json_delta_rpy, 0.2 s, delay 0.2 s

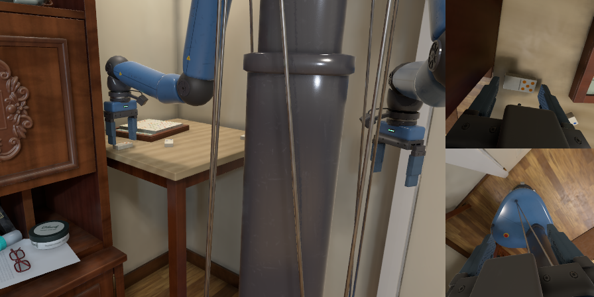R 154 -210 814, 0 0 -100, -76 -65 0, 94. L 199 585 812, 0 0 -100, 96 -29 0, 71. Base. Camera -712 -74 1078, 91 31 -26, 33 -94 2

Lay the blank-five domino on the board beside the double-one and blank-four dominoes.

{"left": {"position": {"x": -0.2, "y": -0.2, "z": -6.4}, "rotation": {"roll": 0.0, "pitch": 0.0, "yaw": -0.5}, "grip": 0.70}}
